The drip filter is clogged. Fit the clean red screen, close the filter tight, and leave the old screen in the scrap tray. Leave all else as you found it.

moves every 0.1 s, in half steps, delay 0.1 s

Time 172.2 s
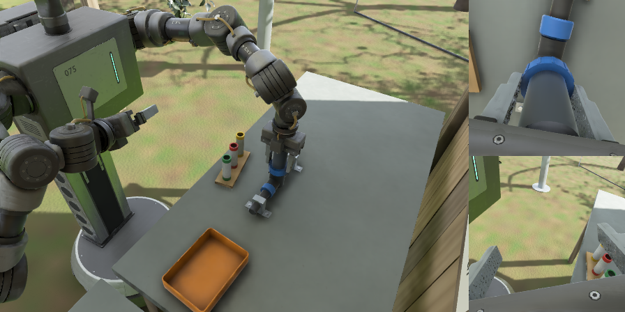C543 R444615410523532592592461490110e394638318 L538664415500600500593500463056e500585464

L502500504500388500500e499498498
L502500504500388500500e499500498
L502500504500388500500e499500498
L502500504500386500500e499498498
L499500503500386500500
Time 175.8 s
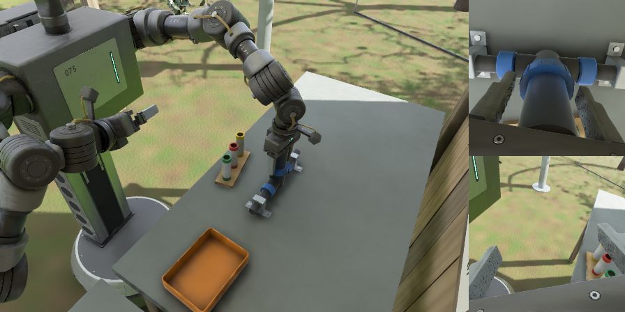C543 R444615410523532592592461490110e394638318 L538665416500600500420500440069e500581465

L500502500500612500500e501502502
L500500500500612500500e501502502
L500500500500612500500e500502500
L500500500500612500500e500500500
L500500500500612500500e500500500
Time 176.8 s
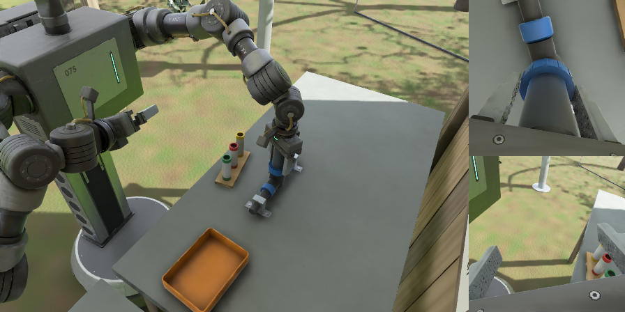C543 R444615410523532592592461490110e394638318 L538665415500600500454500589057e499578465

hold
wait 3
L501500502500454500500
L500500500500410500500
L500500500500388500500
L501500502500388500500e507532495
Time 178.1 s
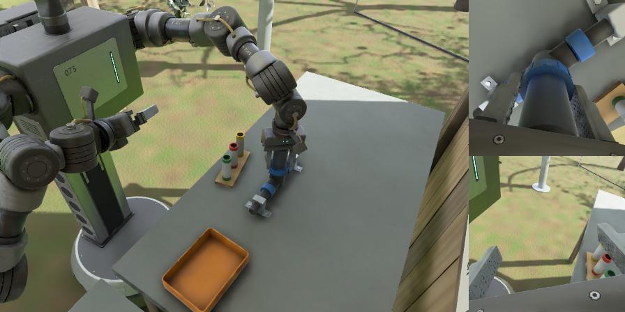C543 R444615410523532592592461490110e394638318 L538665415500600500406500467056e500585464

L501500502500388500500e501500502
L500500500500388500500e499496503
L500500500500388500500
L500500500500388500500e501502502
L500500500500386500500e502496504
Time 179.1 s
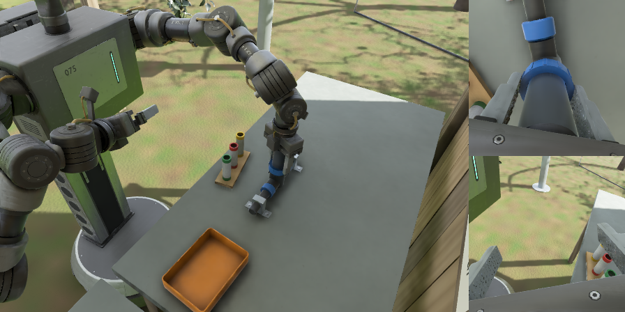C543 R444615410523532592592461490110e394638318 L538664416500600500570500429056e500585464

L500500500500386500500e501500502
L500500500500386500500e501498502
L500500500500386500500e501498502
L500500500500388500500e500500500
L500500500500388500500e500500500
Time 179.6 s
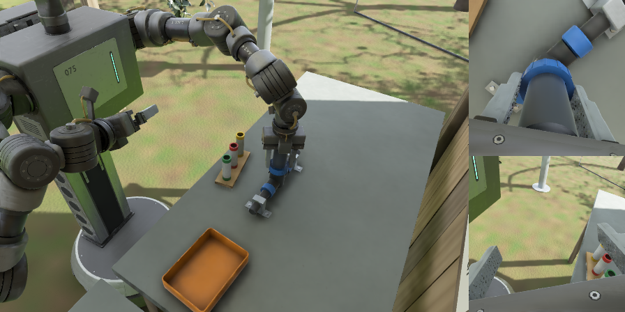C543 R444615410523532592592461490110e394638318 L538664416500600500597500522056e500585464

L500500500500388500500e500498500
L500500500500386500500
L500500500500386500500e501508497
L500500500500394500513
L500500500500430500500
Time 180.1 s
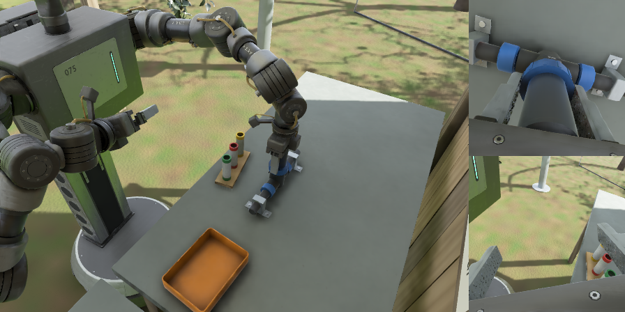C543 R444615410523532592592461490110e394638318 L538664416500600500533500594056e501586464

L502500499500470500500
L500500500
hold
hold
hold
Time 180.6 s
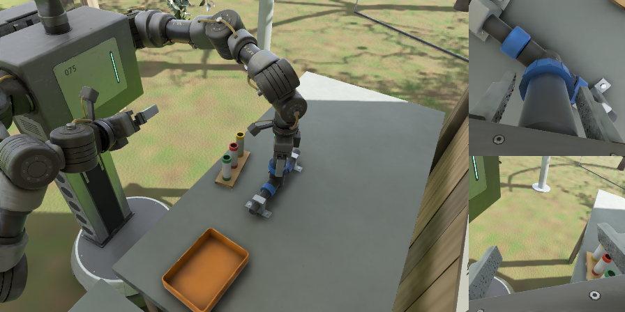C543 R444615410523532592592461490110e394638318 L538664416500600500511500599069e501587464

hold
hold
L500500500500544500500e496482502
L500500500500590500500
L501498502500612500500
L500498500500614500500
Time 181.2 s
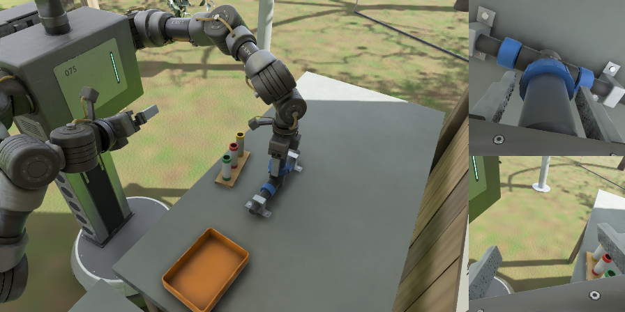C543 R444615410523532592592461490110e394638318 L538664415500600500559500581069e500583464

L500500500500612500500
L500500500500612500500e499492503
L500500500500612500500e501500502
L500500500500612500500e501502502
L501500502500612500500e500500500
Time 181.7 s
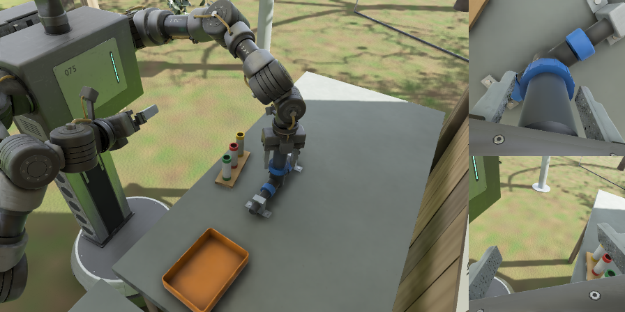C543 R444615410523532592592461490110e394638318 L538664415500600500600500494069e499581465

L500500500500612500500e501502502
L500500500500614500500e501502502
L500500500500614500500
L501500502500612500500e500500500
L498500501500612500500e501502502
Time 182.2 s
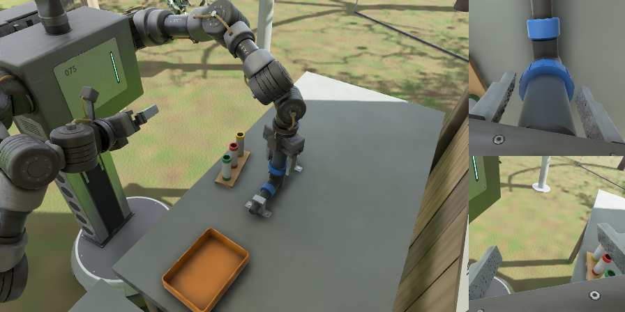C543 R444615410523532592592461490110e394638318 L539664416500600500548500412069e499580464

L498502501500614500500e503506501
L500500500500612500500e501500502
L500500500500612500500e501502502
L500500500500612500500e501502502
L500500500500612500500
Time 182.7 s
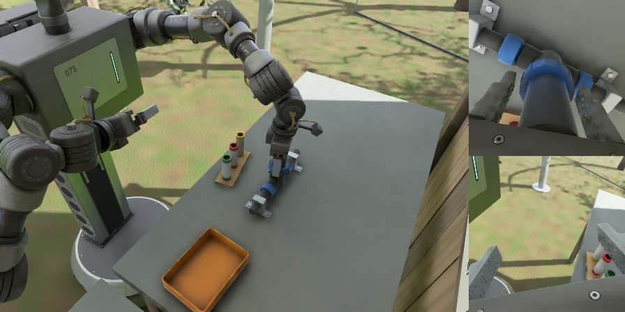C543 R444615410523532592592461490110e394638318 L538665416500600500450500413069e500581465

L500500500500612500500e501500502
L500500500500612500500e501502502
L501500502500612500500e503506501
L501498502500614500500
L500500500500612500500e500500500
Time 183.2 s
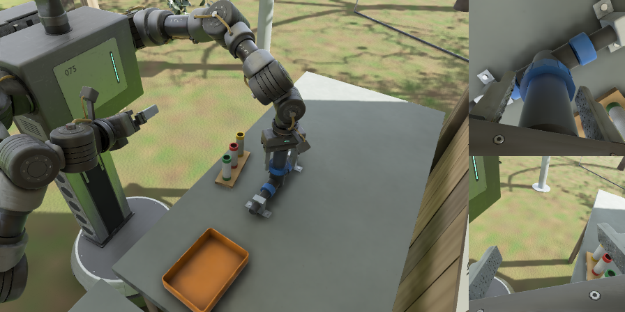C543 R444615410523532592592461490110e394638318 L538665416500600500401500486069e500581465

L500500500500612500500e500502500
L500502500500612500500e502506499
L500500500500612500500
L498500501501606502479
L498500501500570500500
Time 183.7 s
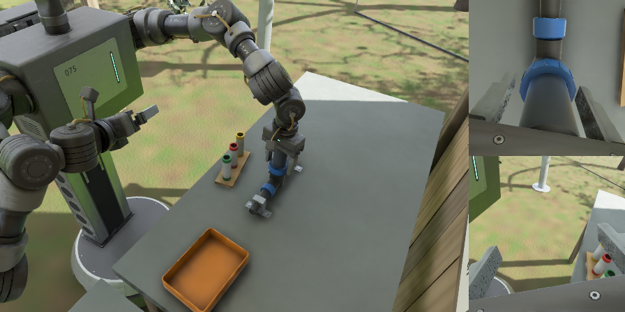C543 R444615410523532592592461490110e394638318 L539665416500600500435500576069e500580465

L500500500500530500500
hold
hold
L500498500500500500500
hold
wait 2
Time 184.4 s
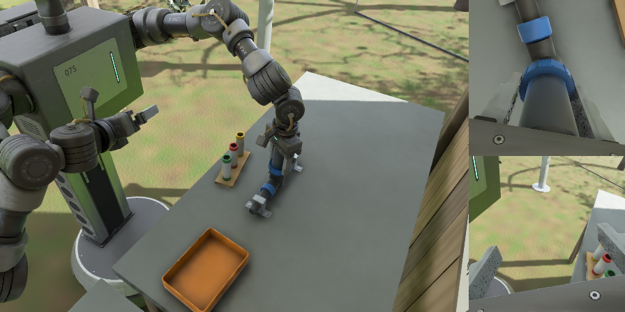C543 R444615410523532592592461490110e394638318 L538665416500600500454500589057e499578465

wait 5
L500496500500456500500
L500496500500410500500
L500496500500388500500
L500496500500388500500
L500496500500388500500
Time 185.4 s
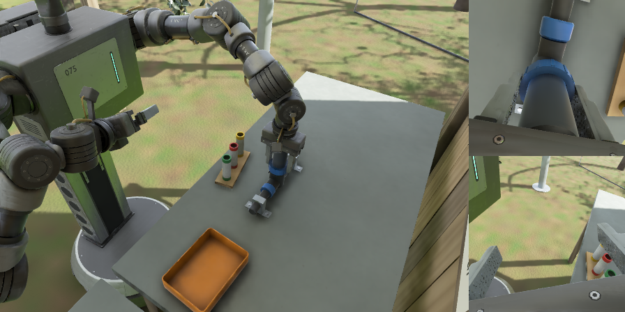C543 R444615410523532592592461490110e394638318 L538665416500600500407500537057e500583464

L500496500500386500500e502512499
L500496500500386500500
L500496500500388500500e501502502
L500496500500388500500e499492503
L500496500500388500500
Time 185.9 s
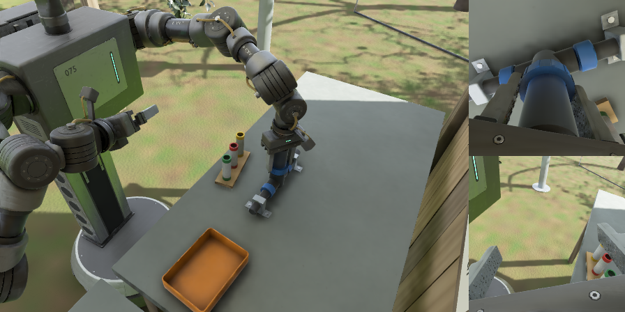C543 R444615410523532592592461490110e394638318 L538665416500600500420500440057e500585464

L500496500500390500500e501500502
L500496500500388500500e501496502
L500496500500386500500e499492503
L500496500500388500500
L501496502500388500500e500498500
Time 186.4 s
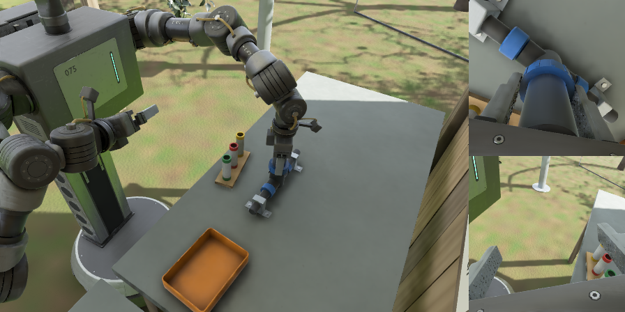C543 R444615410523532592592461490110e395638318 L538665415500600500508500400057e500585464

L501496502500388500500e500494500
L501496502500386500500e499496498
L501496502502386499500e497496497
L501496502502386499500e497496497
L501496502500386500500e498500496
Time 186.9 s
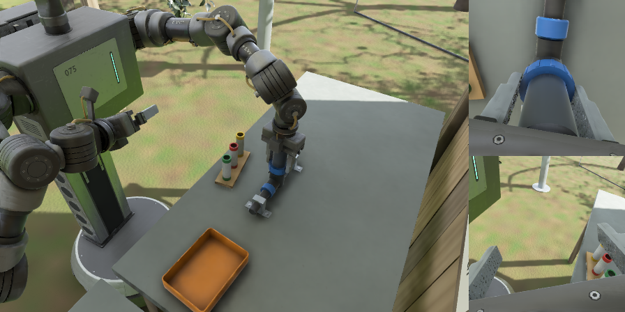C543 R444615410523532592592461490110e394638318 L538664415500600500588500453057e500584464

L501496502500386500500e499500498
L501496502500388500500e499498498
L500496500500388500500e497494499
L500496500500388500500e497496499
L500496500500388500500e497496499
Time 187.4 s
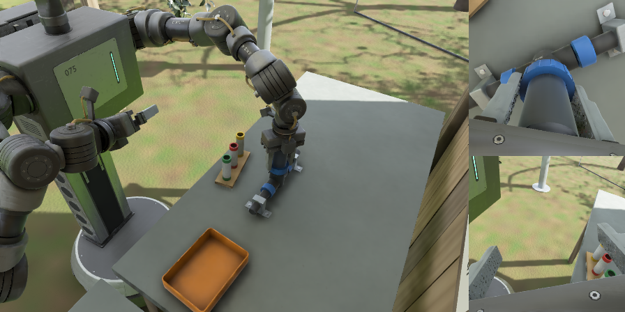C543 R444615410523532592592461490110e394638318 L538664415500600500586500551057e500584464

L501496502500388500500
L501496502500388500500e501506497
L500496500500394500513
L500496500500428500500
L500496500500470500500
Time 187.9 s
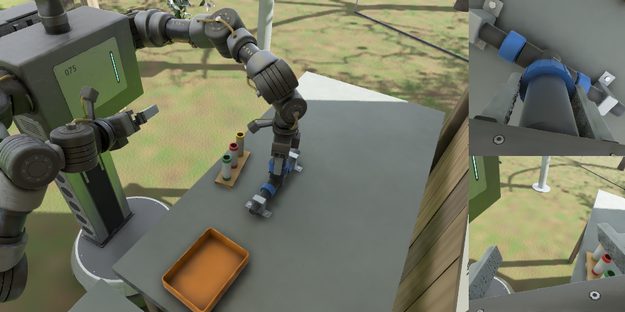C543 R444615410523532592592461490110e394638318 L539664415500600500514500599069e500586463

hold
hold
hold
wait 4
L499502503
hold
